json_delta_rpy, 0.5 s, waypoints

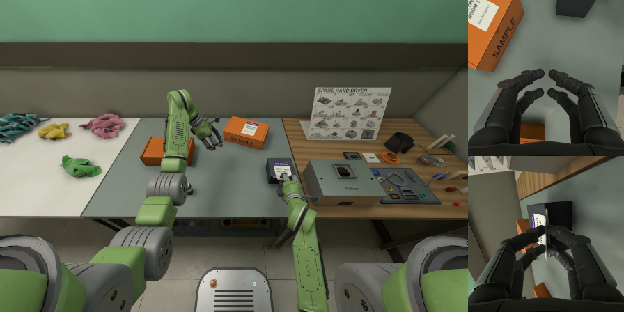R 488 -229 92, 86 -11 -50, -49 7 -87, 0, tips 19 -7 146, 18 6 147, -18 5 147, -18 -8 146. L 636 80 160, 4 -45 -89, -100 -8 0, 6, tips 18 11 147, 18 -11 147, -18 -11 146, -18 10 147. Base. Head 0 50. Camera 111 0 698, 64 0 -76, 0 -100 0

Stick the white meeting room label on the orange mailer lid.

{"right": {"position": {"x": -10.8, "y": 64.5, "z": 56.7}, "rotation": {"roll": -1.7, "pitch": -7.5, "yaw": 1.7}, "thumb": {"thumb_x": 0.0, "thumb_y": 21.1, "thumb_z": -12.0}, "index": {"index_x": 0.0, "index_y": -28.3, "index_z": -18.7}, "middle": {"middle_x": 0.0, "middle_y": -29.8, "middle_z": -18.5}, "ring": {"ring_x": 0.0, "ring_y": 31.3, "ring_z": -19.1}}, "left": {"position": {"x": -1.0, "y": 0.1, "z": 0.6}, "rotation": {"roll": 0.0, "pitch": -0.1, "yaw": 0.0}, "grip": 0.05, "thumb": {"thumb_x": 0.8, "thumb_y": 0.2, "thumb_z": -0.2}, "index": {"index_x": 0.0, "index_y": -0.7, "index_z": 0.1}, "middle": {"middle_x": 0.0, "middle_y": 0.2, "middle_z": 0.3}, "ring": {"ring_x": 0.0, "ring_y": 0.3, "ring_z": 0.1}}, "head": {"pan": 0.1, "tilt": 0.0}}
